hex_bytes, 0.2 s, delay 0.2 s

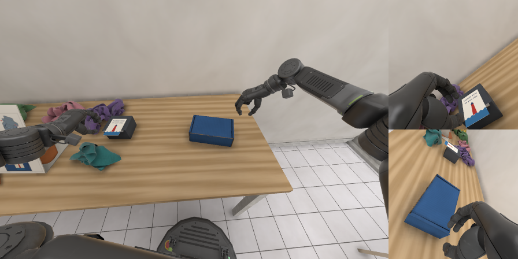R 236 403 466, 0 100 0, -96 0 28, 28, tips 15 25 124, 24 68 125, 6 68 125, -9 41 66, -21 39 59. L -405 381 365, 0 89 46, -1 46 -89, 26, tips 15 -26 125, 24 -67 125, 6 -67 125, -10 -40 66, -21 -39 60. Base. Head 10 45. Camera 1358, -1 74 67, 100 1 0

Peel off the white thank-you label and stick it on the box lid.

8068047FC800800800B548008008008008008008008008008008008008008008007E48E38B59A37FE7F6BA6800800800800800800800800800800800800800800800800800800800800
